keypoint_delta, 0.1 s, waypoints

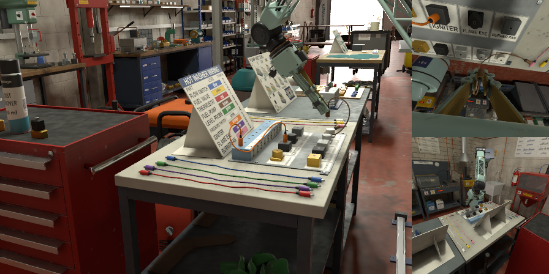R 405 319 1435, 56 79 -25, 41 -1 91, 13. Base. Camera 1315, -1 28 96, 100 3 0

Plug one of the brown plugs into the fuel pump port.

R501524498505500512494500487 B500500500
